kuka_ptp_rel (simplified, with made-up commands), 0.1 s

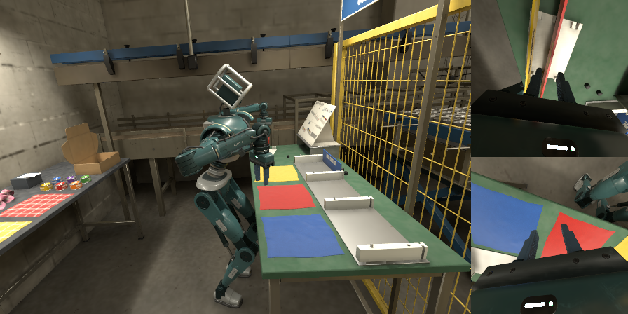R joints 92 91 -73 128 103 -106 -9, 300 -373 156, -1 0 -100, -75 66 1, 46. L joints 83 134 -69 127 103 -100 -97, 140 511 152, 0 0 -100, 100 -2 0, 28. Torso joints 356. Base. Camera 502 -1283 559, -31 90 -30, 95 30 -7

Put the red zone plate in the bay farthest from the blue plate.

L: PTP_REL {A1 0.06, A2 0.12, A3 -0.69, A4 0.04, A5 -0.42, A6 0.47, A7 -0.21}
